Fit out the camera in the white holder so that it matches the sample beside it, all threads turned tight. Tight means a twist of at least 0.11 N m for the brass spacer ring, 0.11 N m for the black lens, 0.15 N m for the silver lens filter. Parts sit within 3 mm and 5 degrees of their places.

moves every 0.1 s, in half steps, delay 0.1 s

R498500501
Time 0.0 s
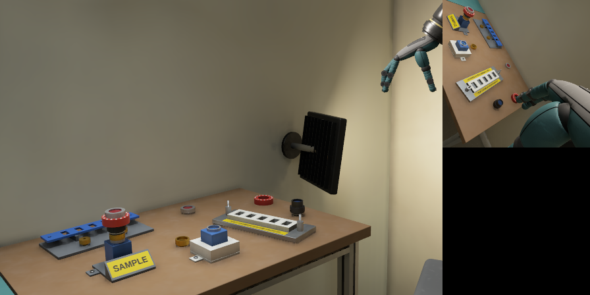C510 R602518517500600500413500550080t513490603i518589604m503590605e610491433

R498506501
R498520501e500518500
R498538501e500536500
R498552501e500552500
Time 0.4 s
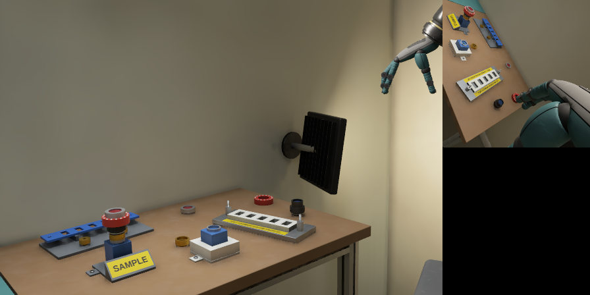C510 R602521516500600500413500550080t513490603i518589604m503590605e610493432

R498554501e500556500
R499546503e499552503
R499528503e499536503
hold
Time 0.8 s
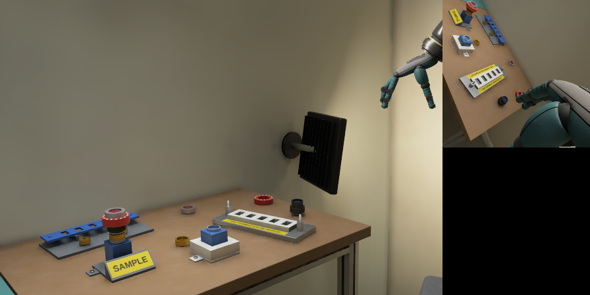C510 R602528517500600500413500550080t513490603i518589604m503590605e610499432

hold
hold
hold
B503498496
B512494485
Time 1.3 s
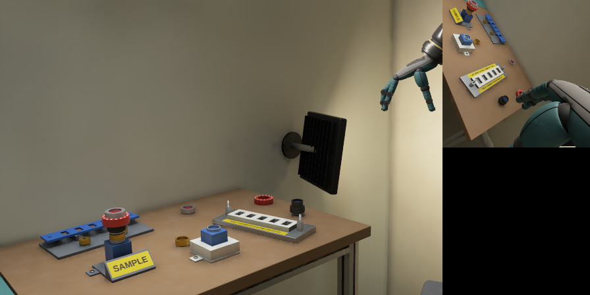C510 R603529517500600500413500550080t513490603i518589604m503590605e609502433

R497502503 B524487469
B536480454
B545474442
B551471434
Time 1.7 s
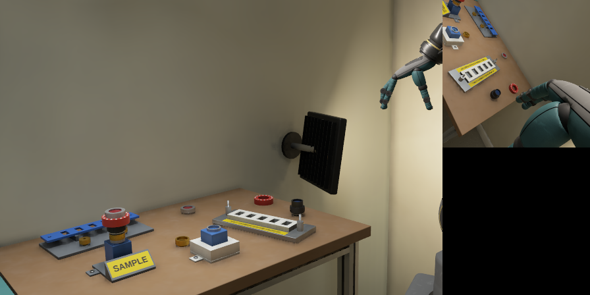C510 R605529526500600500418500557080t513490603i518589604m503590605e605502442

B553469431
B552470433
B548473438
B540477448
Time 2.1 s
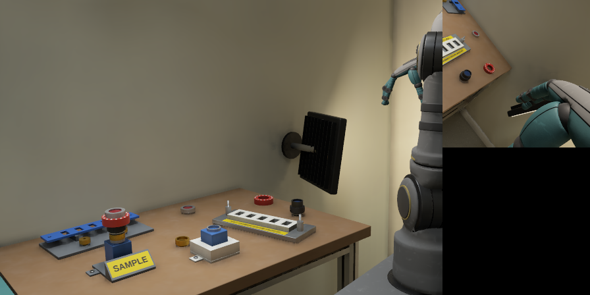C510 R615529552500600500432500573080t513490603i518589604m503590605e596502473

B530483461
B518491478
hold
hold
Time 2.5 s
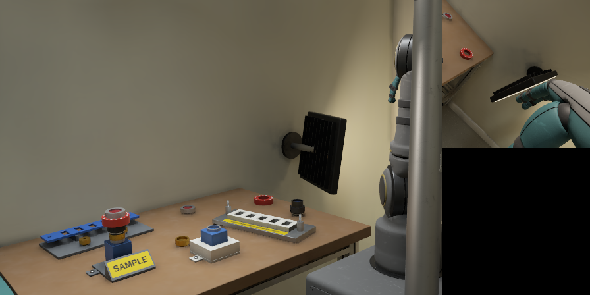C510 R621529564500600500439500580080t513490603i518589604m503590605e595502483

hold
hold
hold
hold
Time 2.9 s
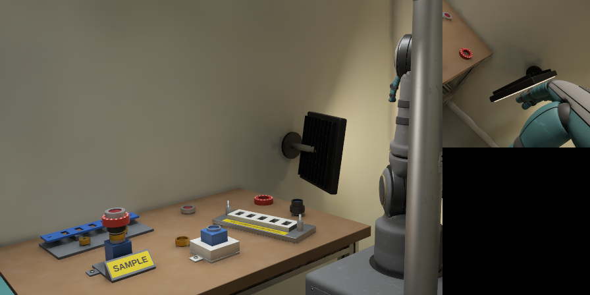C510 R621529563500600500439500580080t513490603i518589604m503590605e595502483

R478508494500492500500
R451518487500480500500t500502501i500498501m500498500
R415530476500466500500t500508502i500495501m500497500
R388542468500456500500t500502501i500498501m500498500
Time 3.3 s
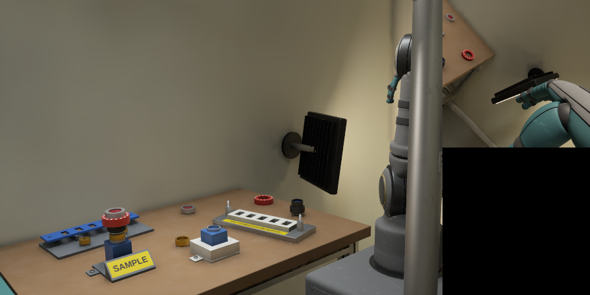C510 R617531561500600500435500576080t513491604i518588605m503589605e594502479

R368550462500448500500t500501500i500499500m500498500
R355554459500442500500t500501500i500499500m500497500
R349556455498438501500t500505501i500497501m500499500
R347558454498438501500t500513502i500491502m500496501
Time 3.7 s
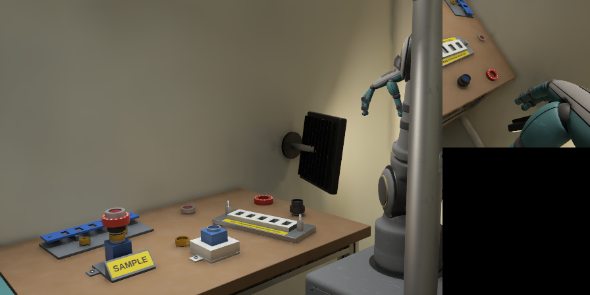C510 R596539555500600501416500555078t513494604i518585605m503586605e593503470

R345558454498438501500t500502500i500498500m500499500
R345558454498438501500t500511501i500493501m500495500
R345558454500438500500t500496499i500504499m500499500
R347558454500438500500t500501500i500501500m500499500
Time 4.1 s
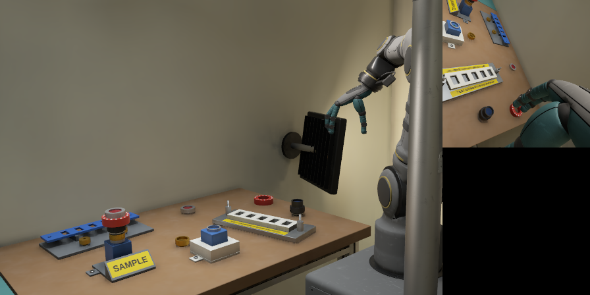C510 R572548548501600500403501523064t513503606i518579607m503582605e595503467

R347558454498438501500t500512500i500492500m500495500
R347558454499438503500t500500499i500498499m500496500
R345558454499438503500m500496500
R345558454499438503500t500494499i500501499m500497500
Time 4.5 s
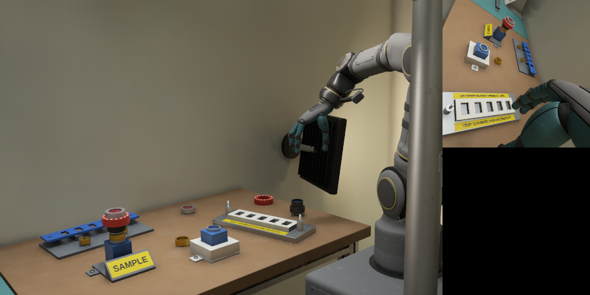C510 R547557541501600500401501489057t513507605i518576606m504578606e594502473

R345558454501438502500t500507500i500495501m500496500
R345558454499438503500t500501500i500499500m500498500
R343558455499438503500t500504500i500497500m500498500
R343558455499438503500t501514498i500490499m500494499
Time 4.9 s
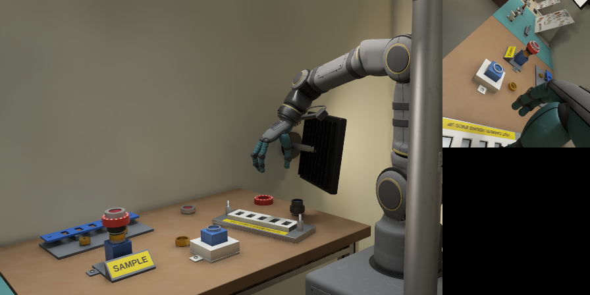C510 R523566533501600500410501456056t513507605i518575606m504575606e587502487

R342558453499438503500t500500499i500499500m500497500
R344560453501438502500t500505500i500497500m500496500
R344560453499438503500t499494500i500502500m500499500
R345560454499438503500t500497500i500499499m500498500
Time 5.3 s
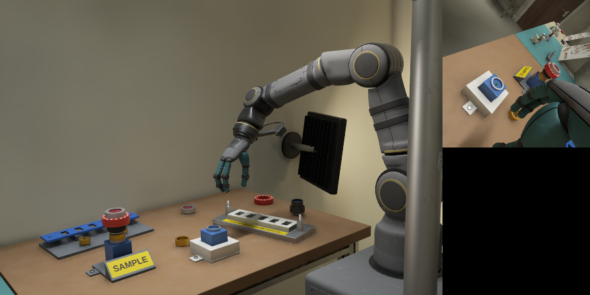C510 R498576526501600500430501428046t513512604i518570606m504571605e571508503

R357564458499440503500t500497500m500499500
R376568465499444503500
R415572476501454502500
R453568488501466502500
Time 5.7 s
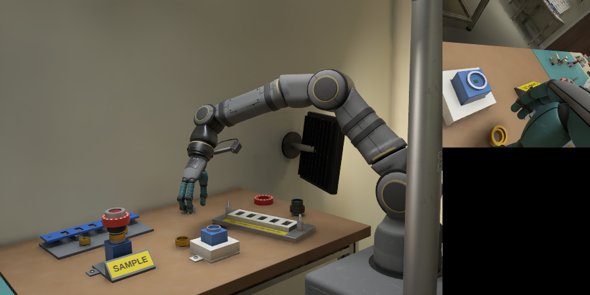C510 R476585519501600500457500410048t513509604i518570605m504570605e552524512

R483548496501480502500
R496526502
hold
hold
